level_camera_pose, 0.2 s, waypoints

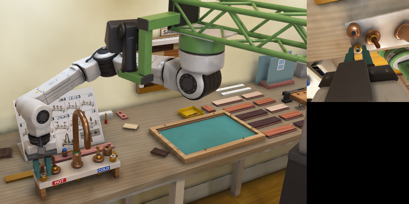R -351 775 1106, 0 100 0, 87 0 49, 27. Base. Camera 1670, 1 41 91, 100 -3 0
R412694526500600500587500549027 B500500500

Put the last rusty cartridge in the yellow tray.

R412693526500600500587500549032
